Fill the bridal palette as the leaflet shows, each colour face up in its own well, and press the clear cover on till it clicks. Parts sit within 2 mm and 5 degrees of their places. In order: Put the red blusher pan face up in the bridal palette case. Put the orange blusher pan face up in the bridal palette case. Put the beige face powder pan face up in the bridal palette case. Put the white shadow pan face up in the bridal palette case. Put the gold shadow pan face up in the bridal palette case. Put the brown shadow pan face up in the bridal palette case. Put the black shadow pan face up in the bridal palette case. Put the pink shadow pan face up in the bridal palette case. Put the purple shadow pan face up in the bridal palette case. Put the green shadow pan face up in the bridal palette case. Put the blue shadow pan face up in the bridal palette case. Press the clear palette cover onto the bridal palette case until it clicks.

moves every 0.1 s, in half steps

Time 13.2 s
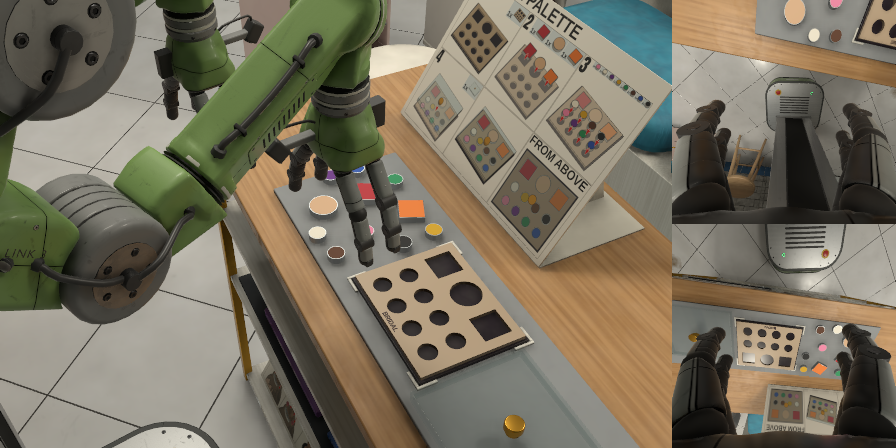C544 R507647412500600500442500581126t518426647i518574647m482574647r482426647e458608357 L463647448500600500558500418126t518574647i518426647m482426647r482574647e391610436

hold
B499504500
B497515500
R496498502 L496500502 B494529500
B492541500
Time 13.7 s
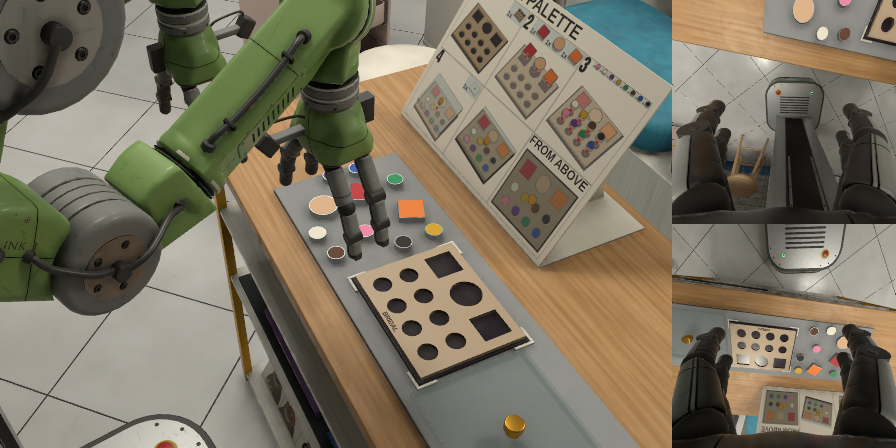C544 R502647417499600501442499582126t518426647i518574647m482574647r482426647e454608361 L458647453499600500558501418126t518574647i518426647m482426647r482574647e387610440

B490549500
B489554499
B489553499
B490546499
B493536500
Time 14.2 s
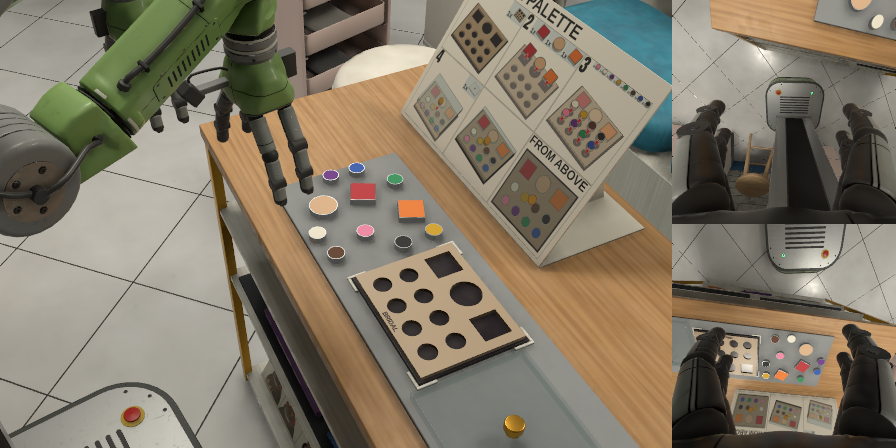C544 R480646437500600500442501582126t518426647i518574647m482574647r482426647e434608380 L436647473500600499558499418126t518574647i518426647m482426647r482574647e367610459

B496523500
hold
hold
hold
R501500497
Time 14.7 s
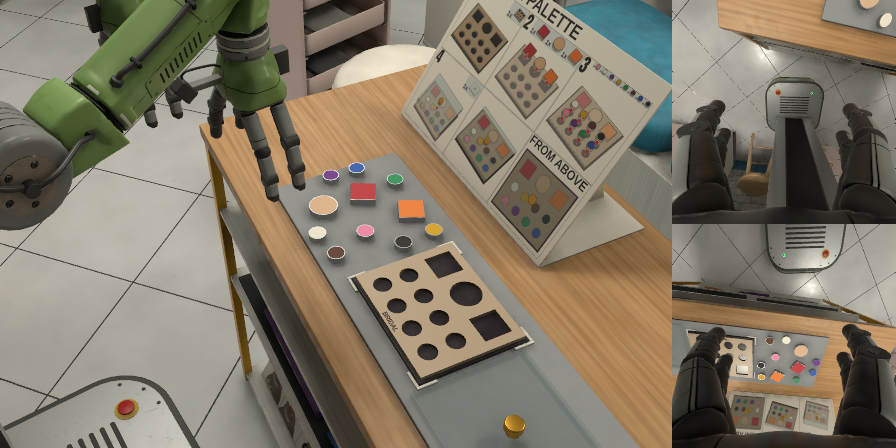C544 R479647438500600500442500582126t518426647i518574647m482574647r482426647e430608384 L435647474500600500558500418126t518574647i518426647m482426647r482574647e363610463

hold
hold
hold
hold
hold
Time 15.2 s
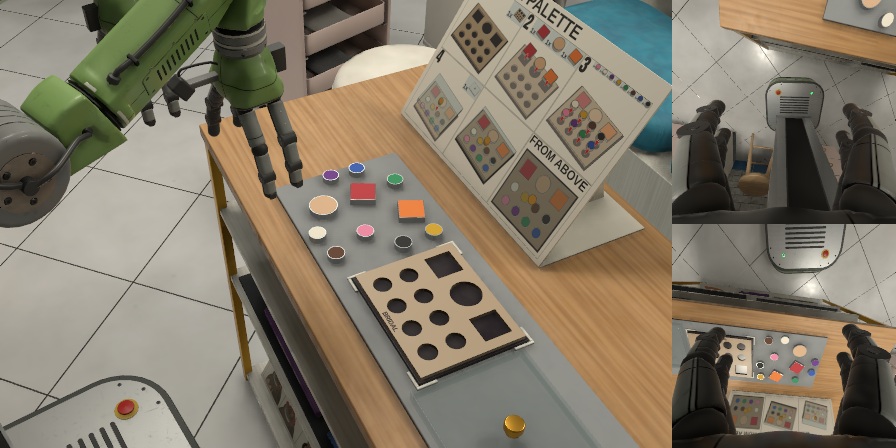C544 R478647439500600500442500582126t518426647i518574647m482574647r482426647e430608384 L434647475500600500558500418126t518574647i518426647m482426647r482574647e363610463

hold
R499504498 L499504498
R498516501e500516500 L497516499e500516500
R498530501e500532500 L498530501e500532500
R499544498e500544500 L500544500e500544500
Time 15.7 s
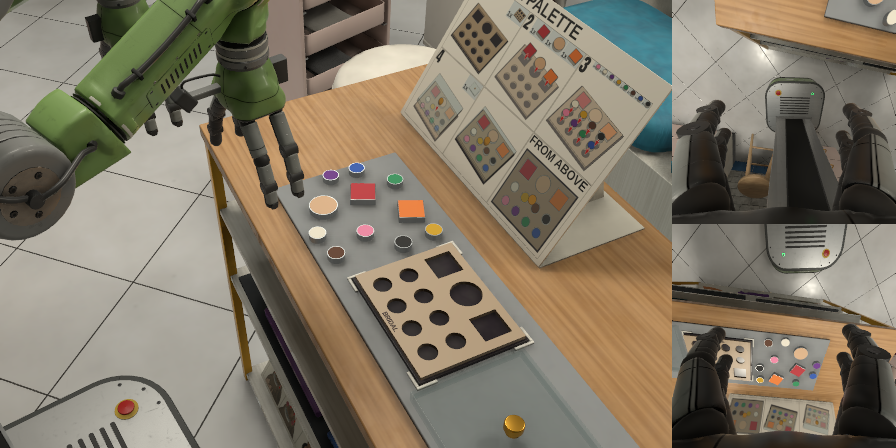C544 R478652439500600500442500582126t518426647i518574647m482574647r482426647e430611384 L434652475500600500558500418126t518574647i518426647m482426647r482574647e363614463

R499552498e499550498 L500552500e500550500
R500550500e500550500 L499550498e500550500
R500544500e500546500 L499544498e500546500
R499542498e500544500 L499542498e500544500
R497544499e500544500 L498544501e500544500
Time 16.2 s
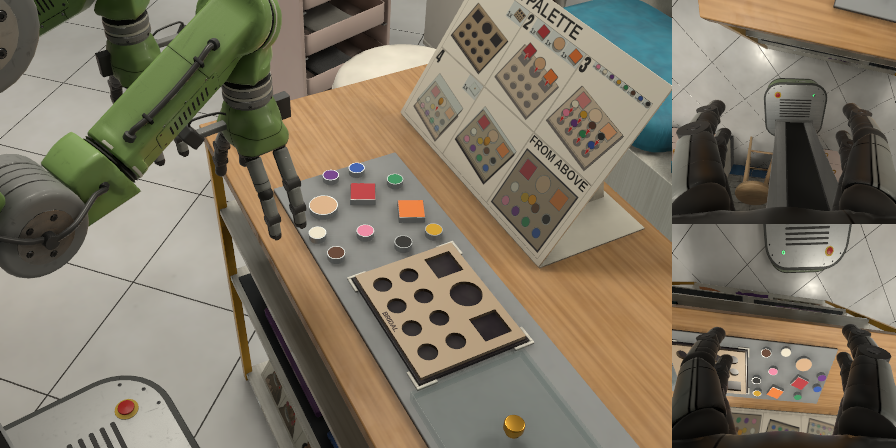C544 R479665439500600500442500582126t518426647i518574647m482574647r482426647e430624384 L435665475500600500558500418126t518574647i518426647m482426647r482574647e363627463

R498546501e500546500 L498546501e500546500
R500540500e500542500 L499540498e500542500
R500526500e503532501 L499526498e503532501
R499512498e503516501 L500512500e503516501
Le500502500
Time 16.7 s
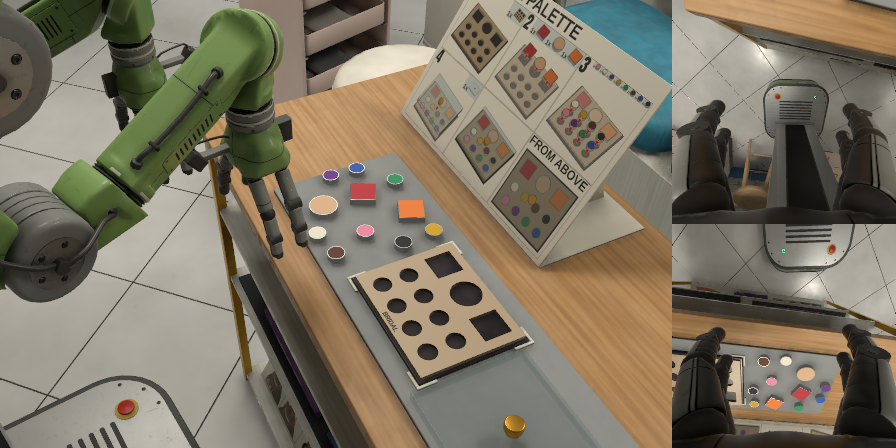C544 R479672439500600500442500582126t518426647i518574647m482574647r482426647e430633384 L435672475500600500558500418126t518574647i518426647m482426647r482574647e363636463

Re500500500 L497500499e500500500
Le498500501
hold
R500498500t500503500i500498500m500498500r500502500
R504500505501506497500t500508500i500492500m500492500r500508500
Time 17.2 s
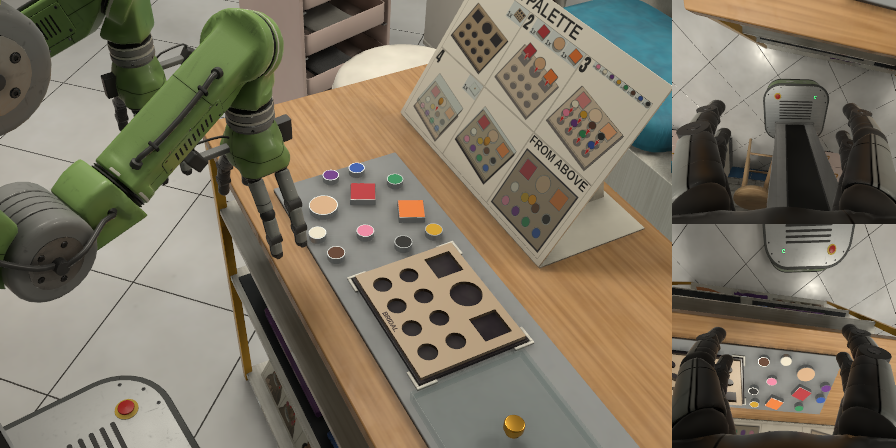C544 R479672439500600500443500582126t518428647i518572647m482572647r482428647e430633384 L434672475500600500558500418126t518574647i518426647m482426647r482574647e363636463

R512502512503512492500t500512500i500488500m500488500r500512500
R522506523502516490500t500510500i500489500m500489500r500511500
R533508533504518489500t500508500i500489500m500489500r500511500
R542512542504520489500t500506500i500489500m500489500r500511500
R548512550505522487500t500505500i500489500m500489500r500511500
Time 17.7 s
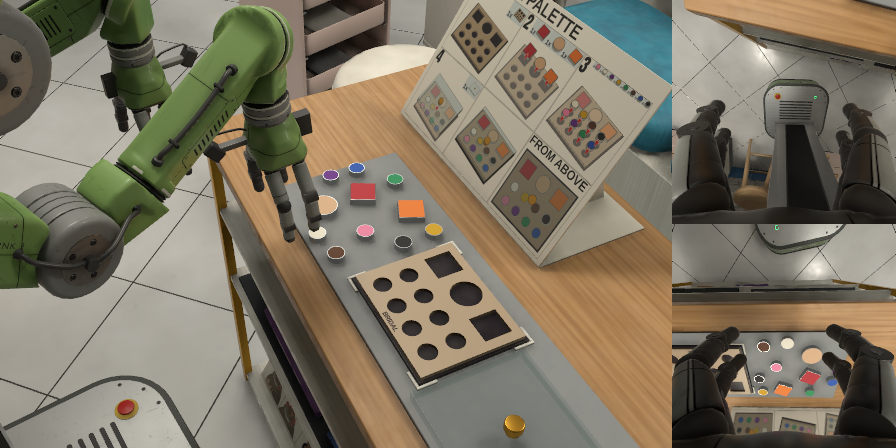C544 R487674447509600501457503590095t518443647i518554647m482554647r482446647e435638389 L434672475500600500558500418126t518574647i518426647m482426647r482574647e363636463

R551514551505522487500t500505500i500489500m500489500r500511500
R551514551507522486500t500507500i500489500m500489500r500511500
R550512549507524486500t500508500i500489500m500489500r500511500
R548512550506524484500t500509500i500489500m500489500r500511500
R548512550506524484500t500509500i500490500m500490500r500510500
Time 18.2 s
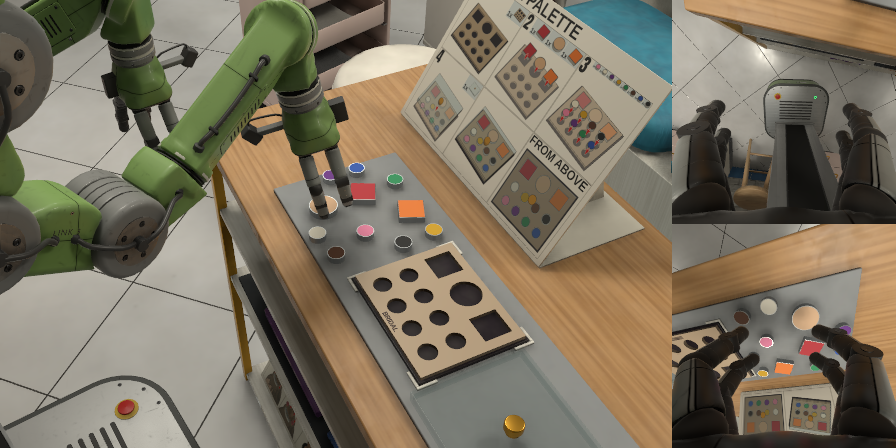C544 R502678461522598502478503597067t518454647i518538647m482538647r482462647e443643401 L435672475500600500558500418126t518574647i518426647m482426647r482574647e363636463

R549514552507522486500t500509500i500495500m500495500r500505500
R549514552507520486500t500509500i500496500m500496500r500504500
R547516549505520487500t500500499i500497499m500497499r500503499
R540520543506518488500t500507499i500486497m500486497r500514497
R531522534505514491500t500503500i500499500m500499500r500501500
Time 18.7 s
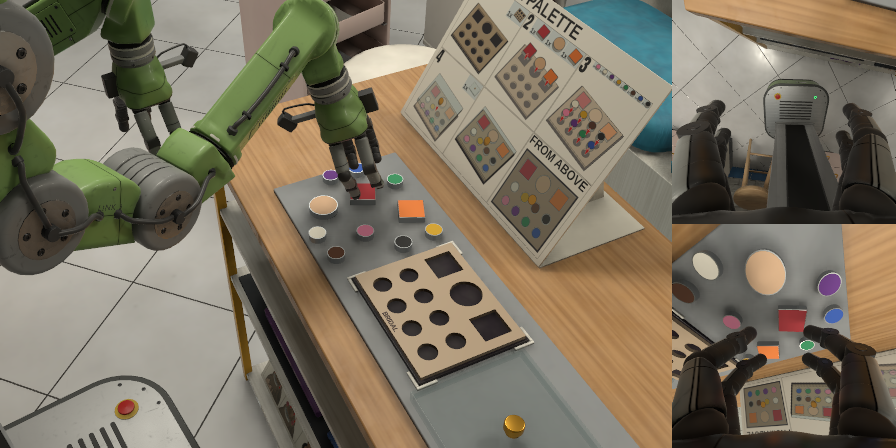C544 R514683474532595500496501600046t518464646i518527646m482527646r482473646e450644412 L435672475500600500558500418126t518574647i518426647m482426647r482574647e363636463

R518522520504508494500t500505500
R507518506503504496500t500502500
R500514500
hold
R499502498
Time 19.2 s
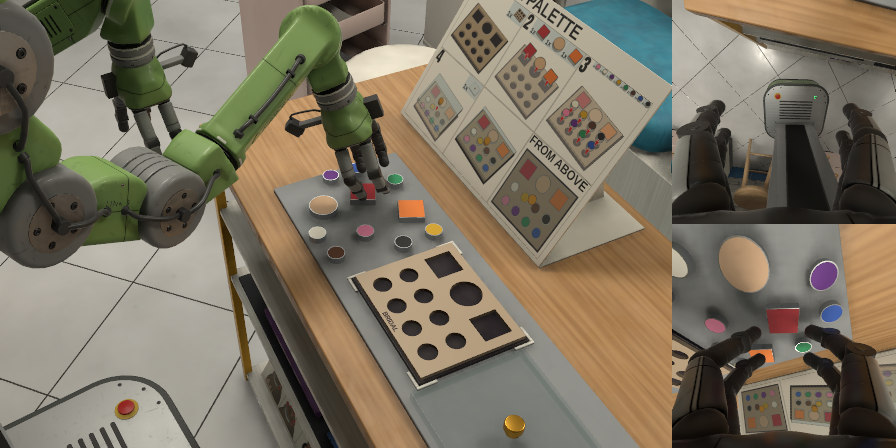C544 R516687475534594500499500600048t518467646i518531647m482531647r482469647e451645414 L434672475500600500558500418126t518574647i518426647m482426647r482574647e363636463

hold
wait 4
R496498497
hold
hold
hold
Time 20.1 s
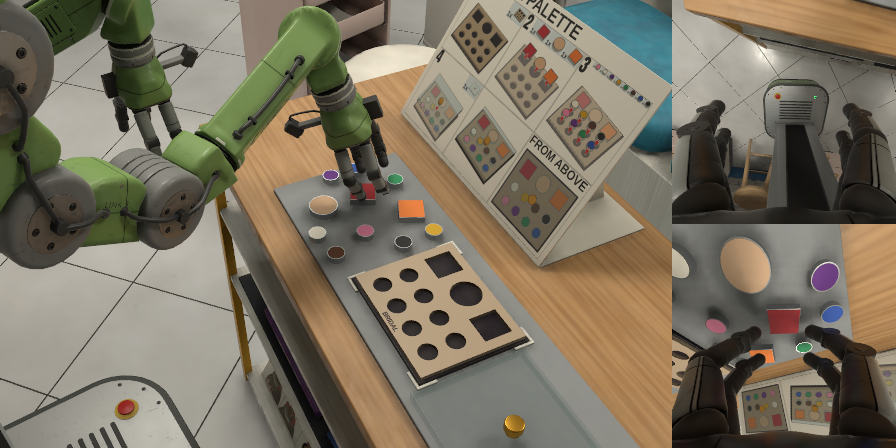C544 R516687475534594500499500600048t518468646i518531647m482531647r482469647e451645414 L434672475500600500558500418126t518574647i518426647m482426647r482574647e363636463

R499512498
R499526498
R501526497
R499518498
R500508500
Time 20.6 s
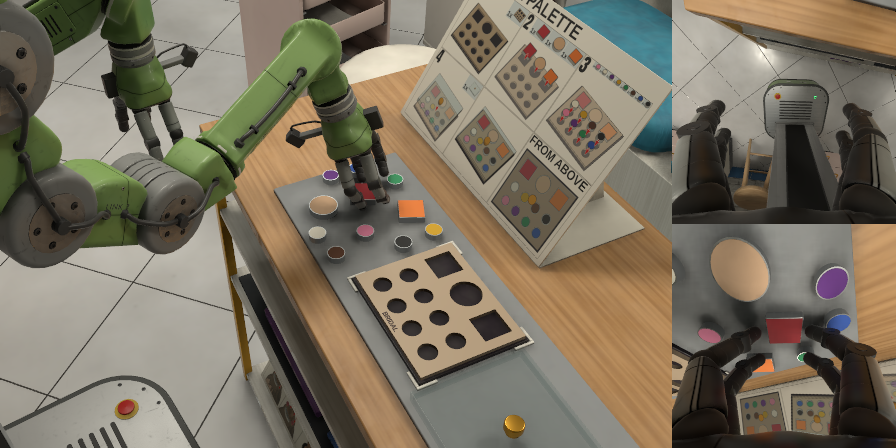C544 R516692475534594500499500600048t518468646i518531647m482531647r482469647e451646413 L435672475500600500558500418126t518574647i518426647m482426647r482574647e363636463

hold
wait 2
Rt500505500i500495500m500495500r500505500
hold
Rt500505500i500495500m500495500r500505500
Rt500505500i500495500m500495500r500505500
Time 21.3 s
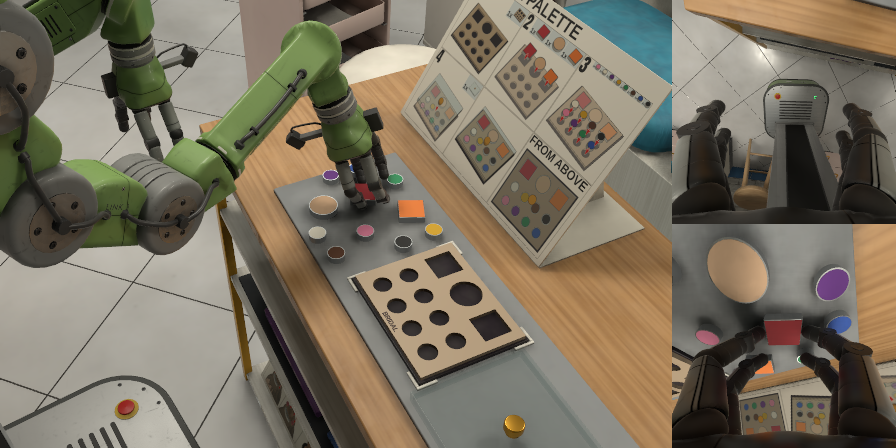C544 R516692475534594500499500600039t518472646i518527647m482527647r482473647e451646413 L434672475500600500558500418126t518574647i518426647m482426647r482574647e363636463

Rt500501500i500497499m500497499r500503499
Rt500504499i500492498m500493498r500507498
R499490498499498498500
R499472498t500506499i500492498m500495499r500505499
R510456484500492500500
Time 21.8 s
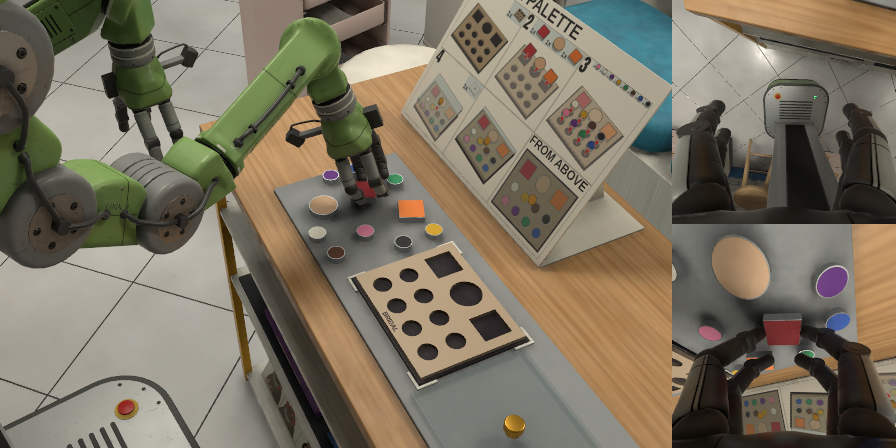C544 R516690475534594500498500600036t518473647i518525647m482520645r482480645e451646413 L435672475500600500558500418126t518574647i518426647m482426647r482574647e363636463

R530450460500484500500
R550460432500478500500e510490464 Le500502500
R561480418500474500500
R568494410500470500500
R569500408500468500500
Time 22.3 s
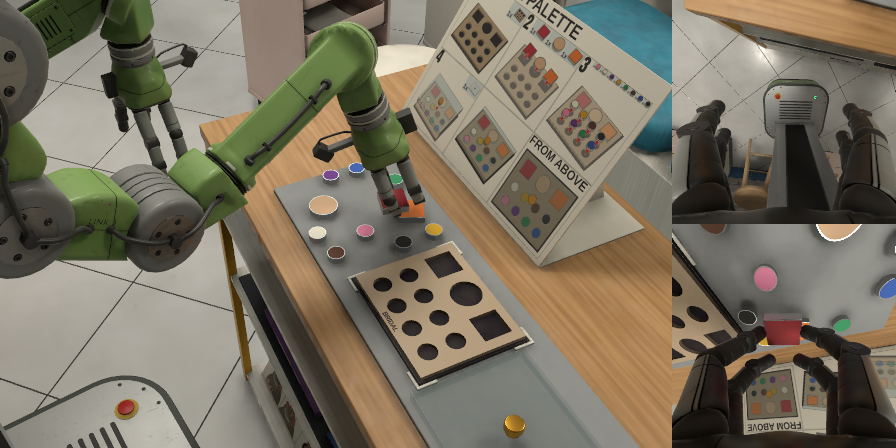C544 R529682458533594508477500597036t518474647i518526647m482518645r482482645e453645404 L434672475500600500558500418126t518574647i518426647m482426647r482574647e363636463

R568498410500470500500
R565502412499474498500
R553508429499478498500
R533520453499486498500
R514522478500494500500
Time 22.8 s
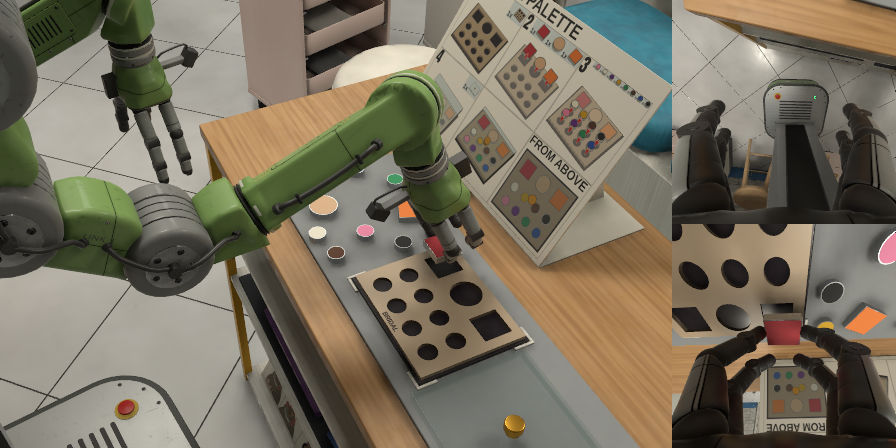C544 R544684439531594515456500590036t518474647i518526647m482518645r482482645e458645397 L435672475500600500558500418126t518574647i518426647m482426647r482574647e363636463

R503514492500498500500
R499506498
R498504501499500498500
hold
hold
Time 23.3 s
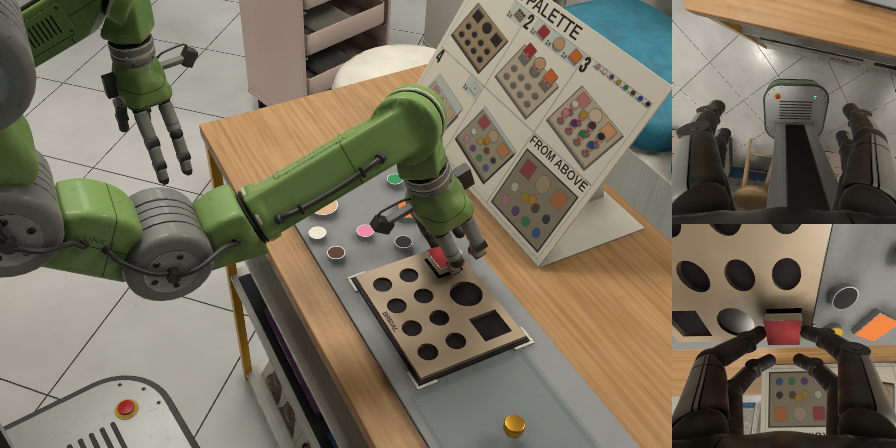C544 R545687438531594515455500589036t518474647i518526647m482518645r482482645e458646397 L435672475500600500558500418126t518574647i518426647m482426647r482574647e363636463

hold
R498504501e503514501
R496508502
R498510501
R500506500
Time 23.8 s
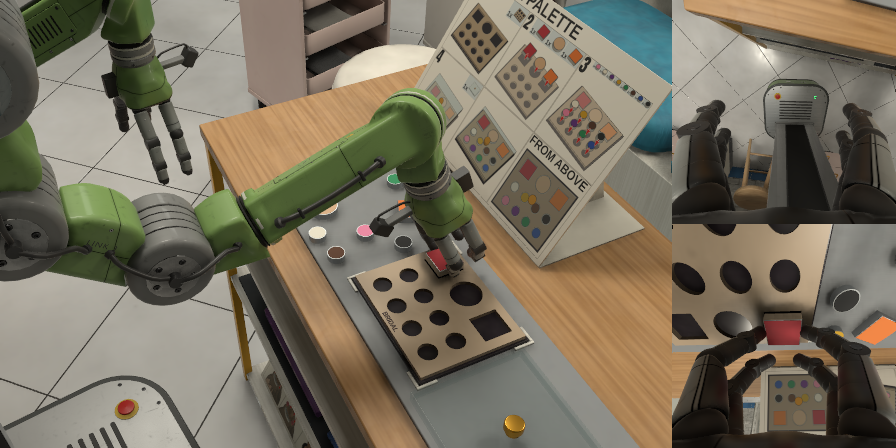C544 R545689438531594515455500590036t518474647i518526647m482518645r482482645e458648397 L435672475500600500558500418126t518574647i518426647m482426647r482574647e363636463

hold
R497500499
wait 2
Rt500504499i500495499
Rt500501500i500498500
Rt500499500i500501500m500501500r500499500
Rt500499500i500501500m500502500r500498500
Rt500498500i500502500m500503500r500497500
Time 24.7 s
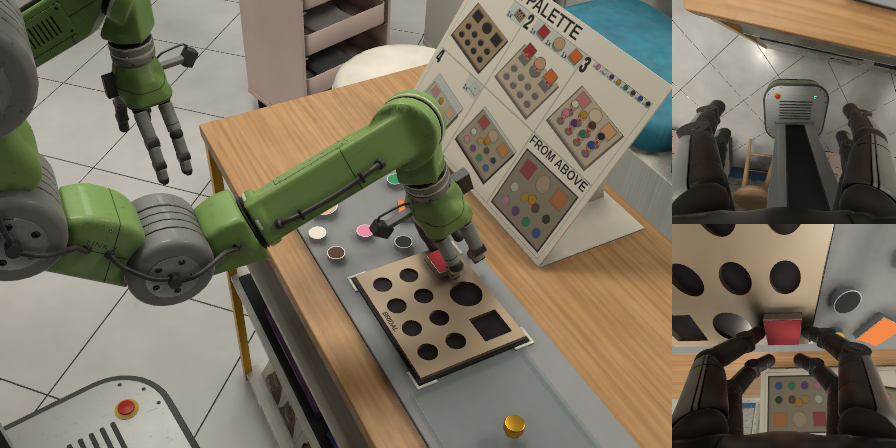C544 R545689438531594515455500590039t518472647i518527647m482519645r482481645e458648397 L435672475500600500558500418126t518574647i518426647m482426647r482574647e363636463

Rt500498500i500503500m500503500r500497500
Rt500494500i500506500m500508501r500492501
Ri500507500m500509501r500491501
Rt500497500i500507500m500509501r500491501
Rt500501500i500505500
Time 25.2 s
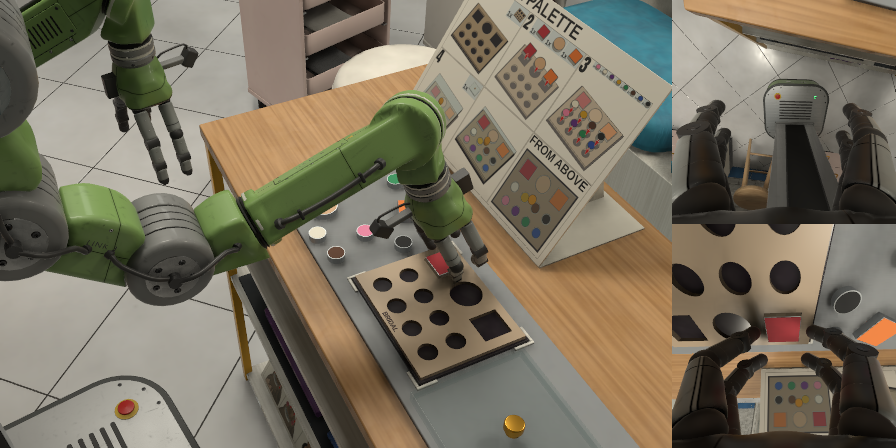C544 R545689438531594515455500590051t518466647i518534647m482529646r482471646e458648397 L435672475500600500558500418126t518574647i518426647m482426647r482574647e363636463

R497498499
R498486501500502500500i500499500
R496472506500504500500i500497500
R489464529500514500500
R478466557500524500500
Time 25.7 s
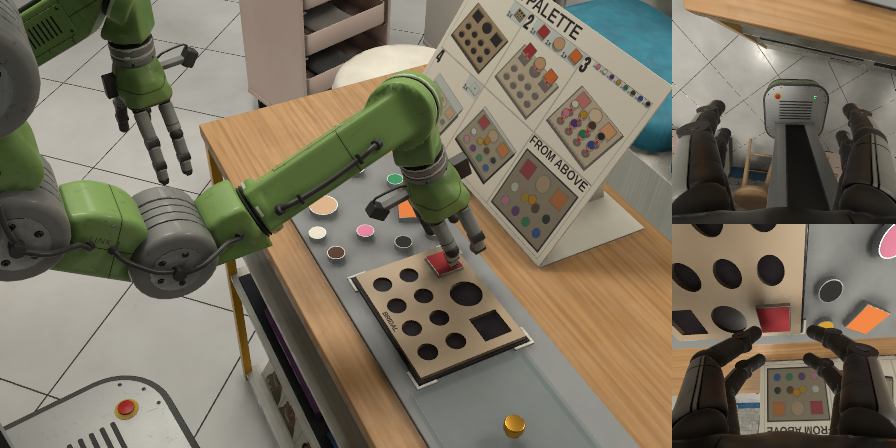C544 R543684442532594513462500593049t518468647i518533647m482531646r482469646e458647398 L435672475500600500558500418126t518574647i518426647m482426647r482574647e363636463

R469478579500534500500
R466492587500538500500
R466502587500538500500
R469506579500534500500
R476514553500522500500
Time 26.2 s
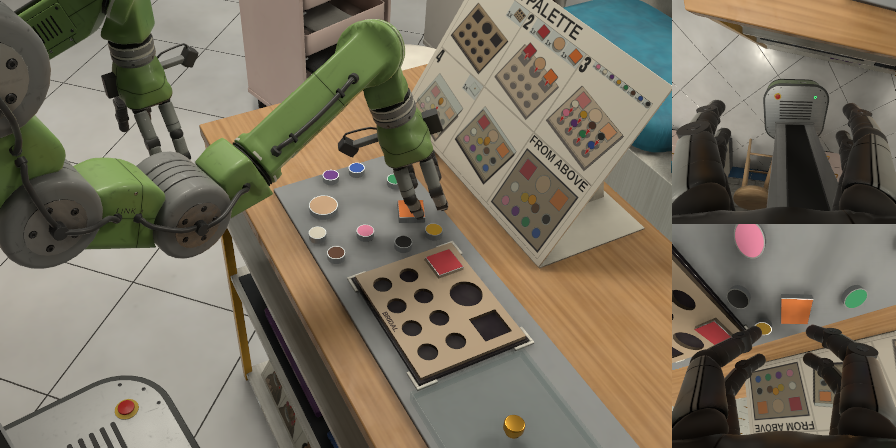C544 R536683464534594502493500600049t518468647i518533647m482531646r482469646e459644410 L435672475500600500558500418126t518574647i518426647m482426647r482574647e363636463

R488520526500512500500
R496516506
R498508501
R499502498502500499500
hold
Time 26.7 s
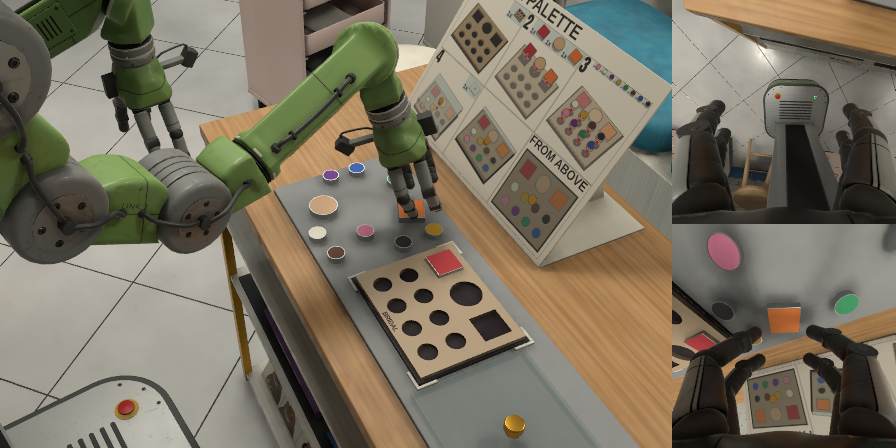C544 R535687466534594501497500600049t518468647i518533647m482531646r482469646e459644413 L435672475500600500558500418126t518574647i518426647m482426647r482574647e363636463

hold
R500514500
R501528502
R501528502
R498516501
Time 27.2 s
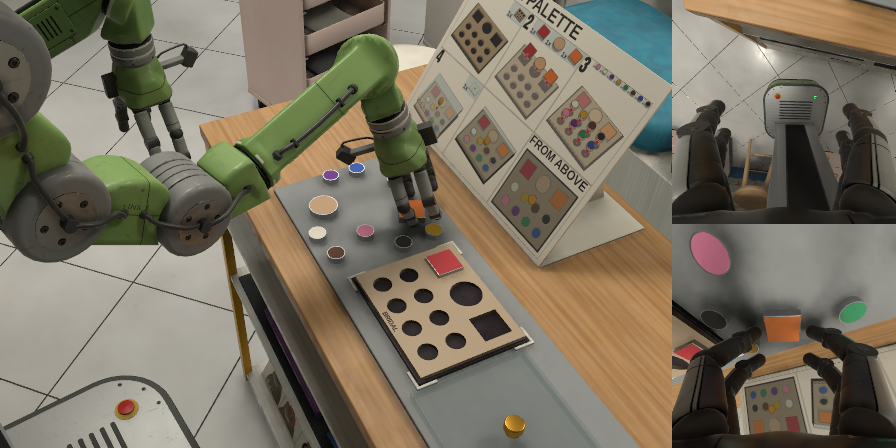C544 R535692466534594501497500600049t518468647i518533647m482531646r482469646e459645412 L435672475500600500558500418126t518574647i518426647m482426647r482574647e363636463

R497508499
hold
hold
Rt500504499i500497500m500498500r500502500
Rt500506499i500495500m500496500r500504500
hold
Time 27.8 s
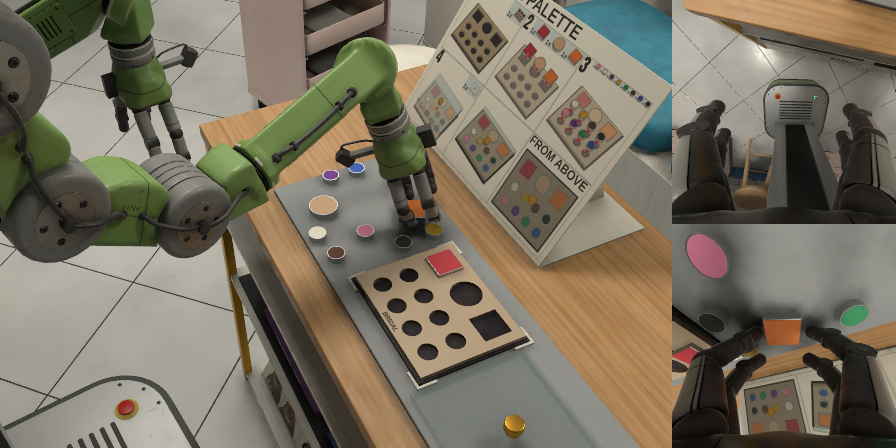C544 R535692466534594501497500600044t518471646i518531647m482530646r482470646e459646412 L434672475500600500558500418126t518574647i518426647m482426647r482574647e363636463

Rt500504500i500495500m500496500r500504500
Rt500504500i500495500m500496500r500504500
Ri500495500
Rt500501500i500497499
Rt500503499i500492498m500495499r500505499
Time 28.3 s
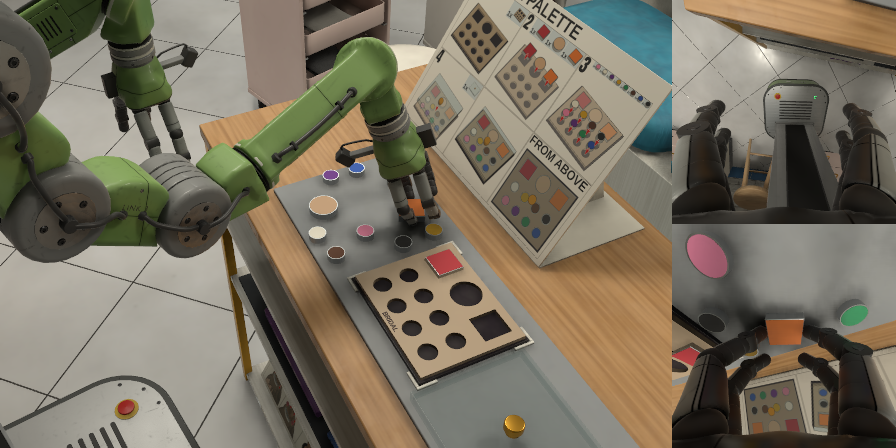C544 R535692466534594501497500600037t518475647i518528647m482524646r482476646e459646412 L434672475500600500558500418126t518574647i518426647m482426647r482574647e363636463

R499496498m500496499r500504499
R499480498500498500500t500505499i500492498m500495499r500505499
R502464495500496500500i500495499m500499500r500501500
R513452467500490500500
R526452437500486500500t500504499
